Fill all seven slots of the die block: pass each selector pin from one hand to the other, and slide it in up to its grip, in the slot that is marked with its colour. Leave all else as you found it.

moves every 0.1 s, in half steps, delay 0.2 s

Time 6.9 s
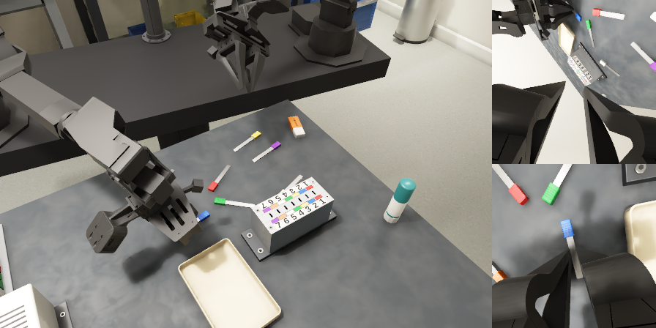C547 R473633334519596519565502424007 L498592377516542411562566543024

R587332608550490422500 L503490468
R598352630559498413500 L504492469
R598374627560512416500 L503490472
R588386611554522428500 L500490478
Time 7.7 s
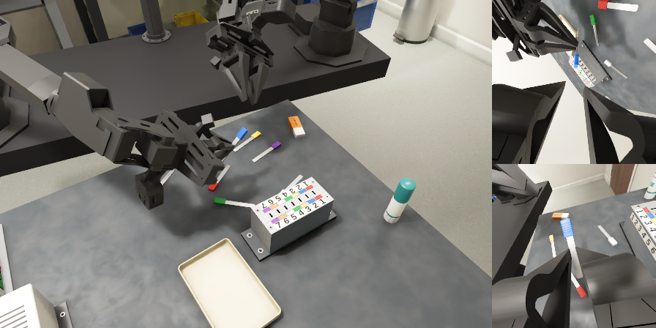C547 R495610362566553554562504421007 L499594371516542411562566542024

hold
hold
L496494480497502505496
L498504468496502507500
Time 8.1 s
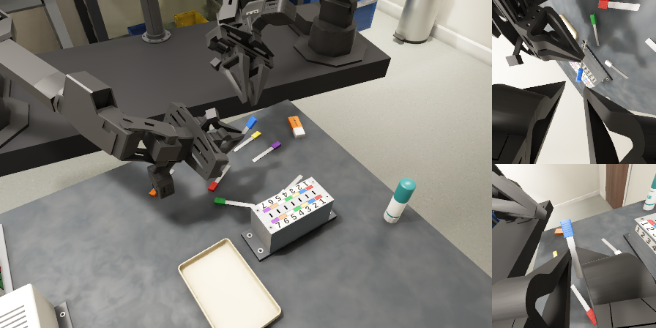C547 R497608364570547554558505419007 L499594371516542411562566542024

L499510457498502508500
L501508458498502508500
L501500467
hold
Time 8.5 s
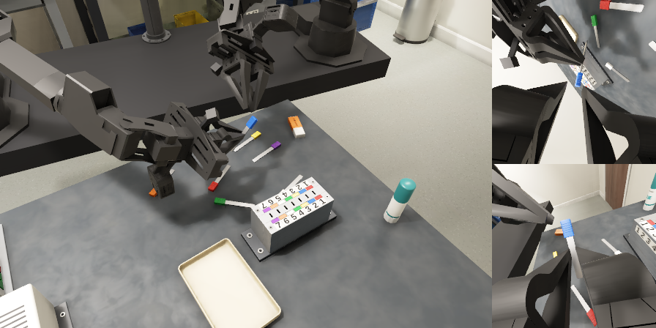C547 R497608364570547554558506419007 L499597367514543411561567542020

L497486487
hold
L497482492
L504476497
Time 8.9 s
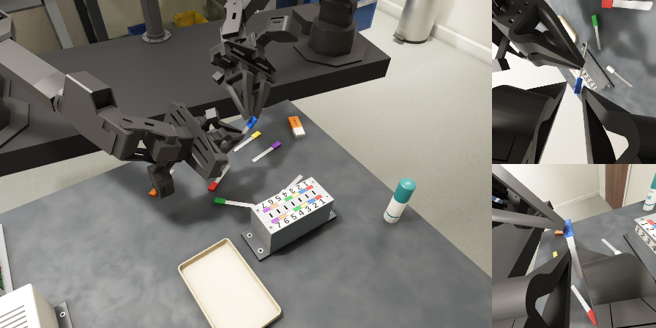C547 R497608364570547554558506419007 L500599365513544411560568542020

L510470503497502501500
L511468505
hold
hold
hold
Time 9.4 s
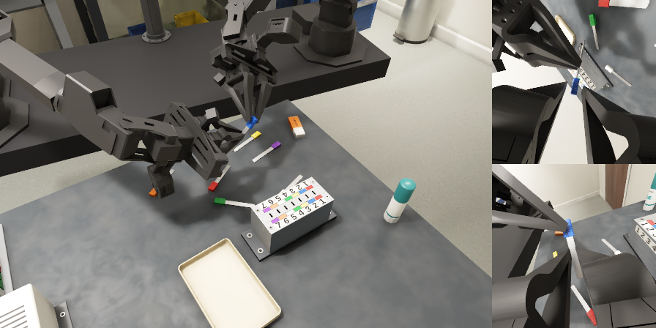C547 R497608364570547554558506419007 L501600365514545412562566543020

L504456502493502505480
hold
hold
hold
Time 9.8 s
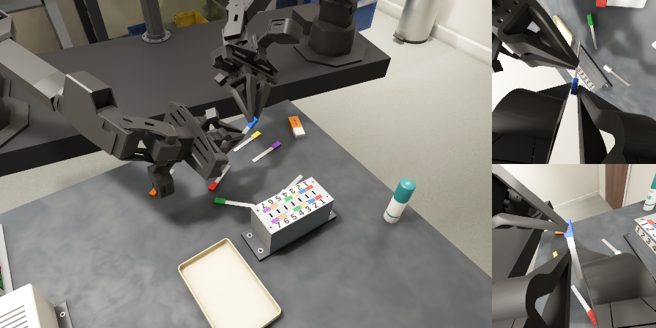C547 R497608365570547554558506419007 L501600365513545412561566543006

R500434500495500488517
hold
hold
hold
R497432496
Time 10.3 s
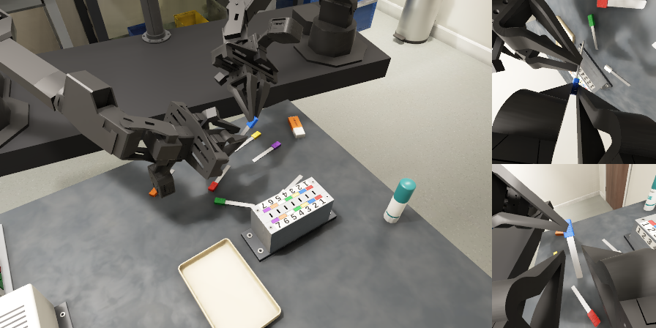C547 R497608365570547554558505419024 L501600365513545412561566543006

R479428485494500490500
R454426475491498496500 L506458496494500499500
R428436488481492511500 L521460475497496479500
R412452514470486530500 L542458447501492453500
R409478553455480545500 L567448415512490426500
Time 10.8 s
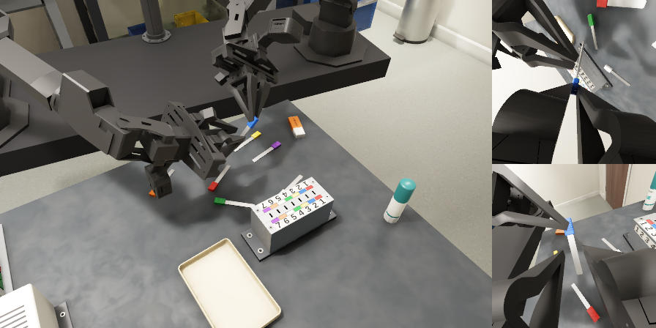C547 R494607363569548554559506419024 L501600365513545412563565543006

R412498581443478552500 L584450399524488411500
R421508590437478549500 L588452399533488416500
R433506585440480539500 L582462407533490434500
R452496561450484524500 L565482419526494457500
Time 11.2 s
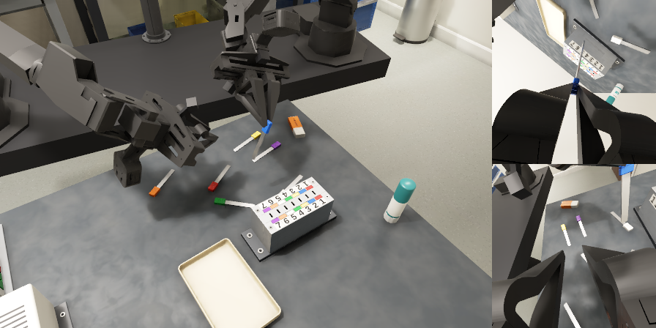C547 R480612369547575547565507424024 L510594354534543416582531549006

R469484540463488511500 L552500428514496476500
R485472521477494502500 L541506440505498489500
L532506453
L520496470
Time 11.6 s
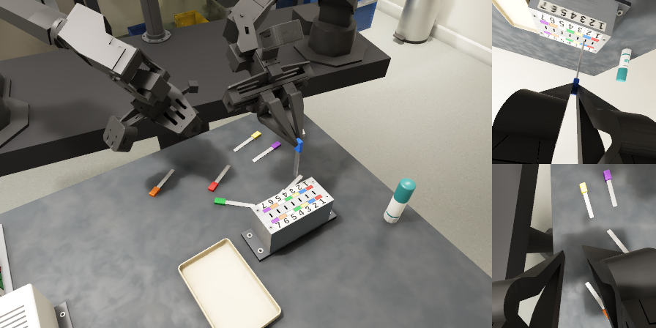C547 R472619379528591531570502429024 L520594342547545424585502553006

hold
hold
hold
R504454500496500489500 L504492497497502501500
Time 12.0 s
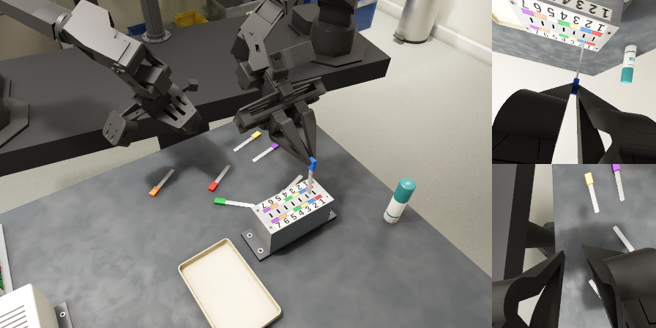C547 R471619380526592528571502429024 L523597338548545425584500554006

L506506501
L505512503498502499500
L502506501
L494496499499500502500
L489488499
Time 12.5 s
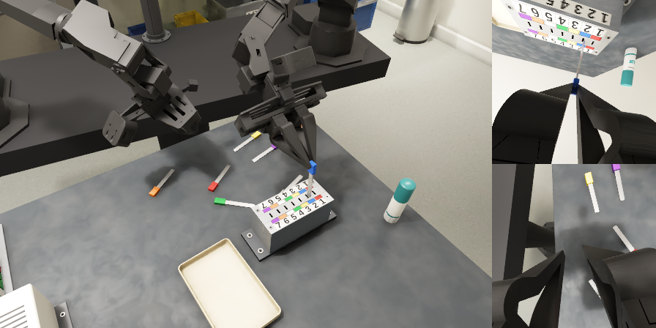C547 R471619380526592528571502429024 L523598338548544424585500553006

L489472504496500504500
L492460507493500505500
L499474502499500506500
L509494496505498507500
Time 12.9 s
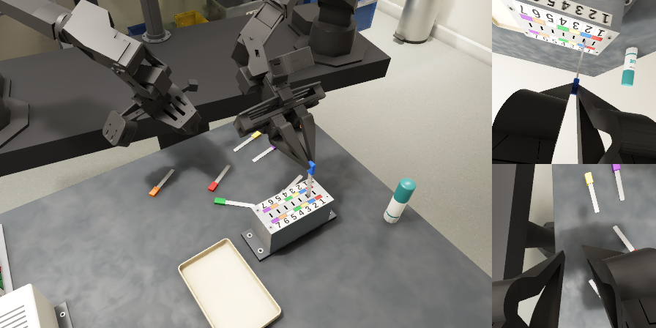C547 R471619380526592528571502429024 L522598338548545424585500553006

L512500490511498510500
L511504487511498510500
hold
L506494492504498504500
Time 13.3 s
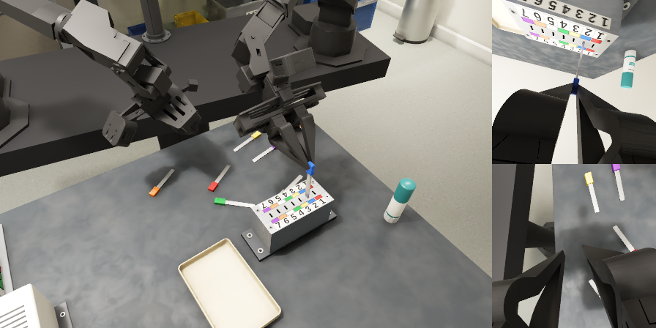C547 R471619380526592528571502429024 L523599337547549426584500554006

hold
L503480495
hold
hold
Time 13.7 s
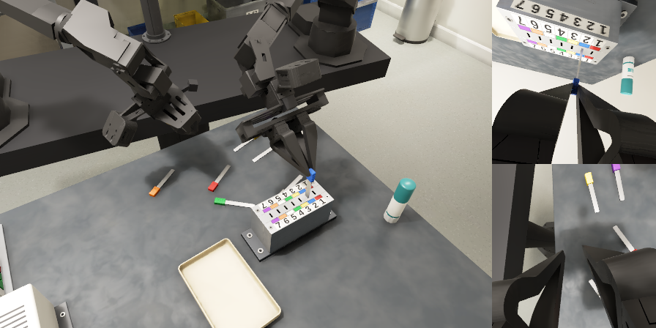C547 R471619380526592528571502429024 L523602337546553429584499554006

L505502498497500501500
L506522501499500502500
L504536502
L503540504502502501500
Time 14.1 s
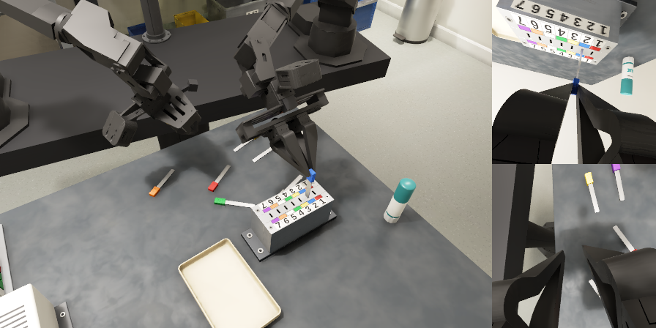C547 R471619380526592528571502429024 L523603337546554429584500554006

L503542504
L504544504
L504546504
L504550504
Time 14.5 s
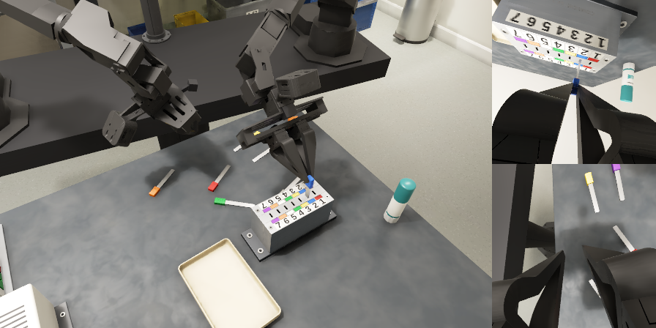C547 R471619380526592528571501429024 L523606337545553428585500553006

L504556504
L504556506
L504556506
L505554507506498501500
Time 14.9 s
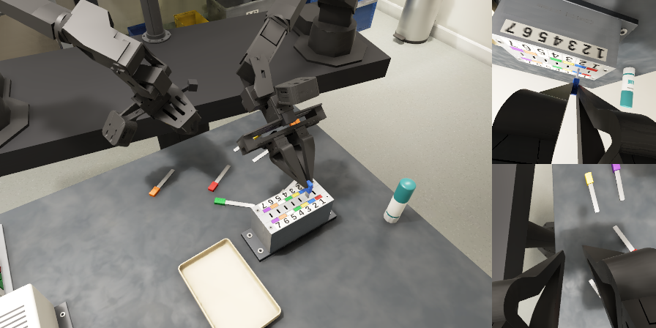C547 R471619380526592528571501429024 L523610337544553427585501553006

hold
hold
hold
L504502504501500503500
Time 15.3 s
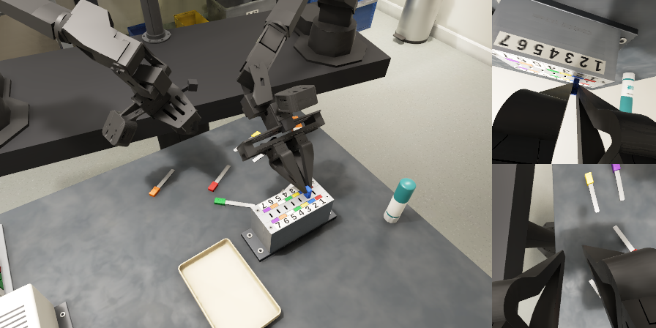C547 R471619380526592528571501429024 L523612337544552427585501553006

L502470501496500503510
L502464501494500504506
L501458498
hold
L500452500
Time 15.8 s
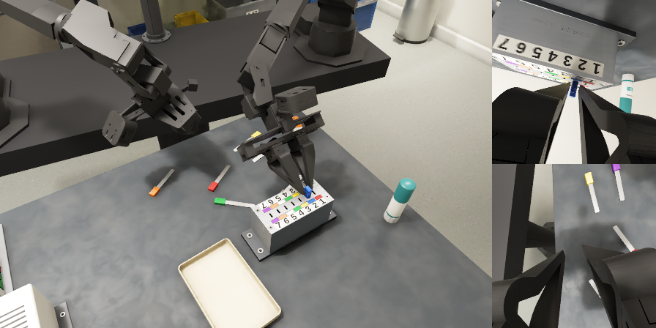C547 R471619380526592528571501429024 L523613337544553427585501553012

L494432517491500504500
L484408537490500506500
L471384557484500510500
R511456501496500489506 L464370576478500518512
R536468504497500492500 L463372605466500532500
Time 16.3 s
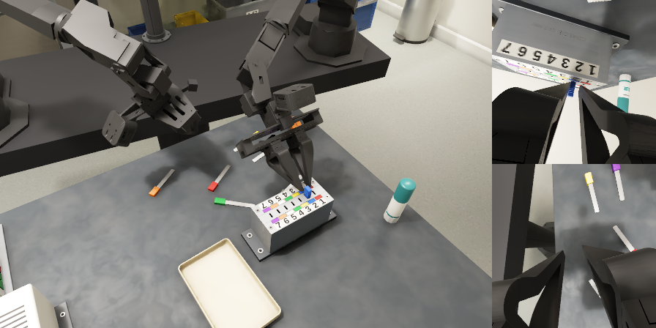C547 R471619380526592528571501429024 L522611341544553428585502553012

R568480507498498495500 L467380633458500548500
R609496514 L466382653455500563500
R631516520 L466384657456502570500
R624526524 L468390649462504568500
